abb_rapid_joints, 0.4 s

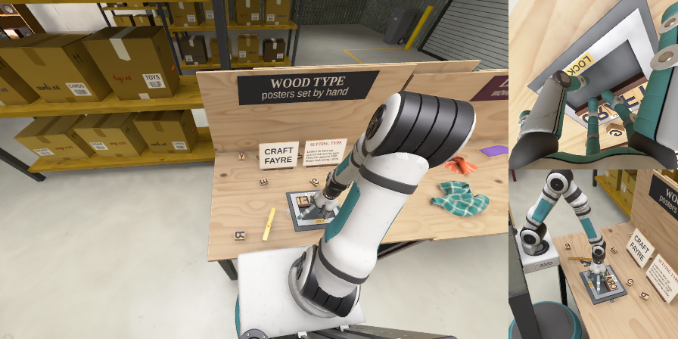R joints 31 22 136 -1 22 -29, 364 -186 62, -1 0 -100, 100 -3 0, 29, tips 0 -23 147, 112 -36 129, 13 18 146, -13 18 147, -113 -37 129. Torso joints 743. Base. Camera 18 177 835, 64 -7 -77, -11 -99 0
MoveAbsJ [31.4,21.8,136.0,-0.6,22.4,-28.8], vmax, fine, tool0;
g_MoveTo 28.7;
Set_thumb [0.0,-22.9,146.9];
Set_index [112.3,-36.3,129.1];
Set_middle [13.2,17.6,146.3];
Set_ring [-13.2,17.8,146.6];
Set_little [-113.2,-36.7,128.8];
Set_torso [742.7];
Set_base [0.0,0.0,0.0];

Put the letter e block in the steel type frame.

MoveAbsJ [21.7,20.7,132.9,0.0,26.2,-5.0], vmax, fine, tool0;
g_MoveTo 61.0;
Set_thumb [0.0,-38.6,146.9];
Set_index [112.1,-36.1,129.6];
Set_middle [22.6,31.4,146.3];
Set_ring [-23.0,31.6,146.6];
Set_little [-113.9,-37.3,128.0];
Set_base [-0.2,0.2,0.0];
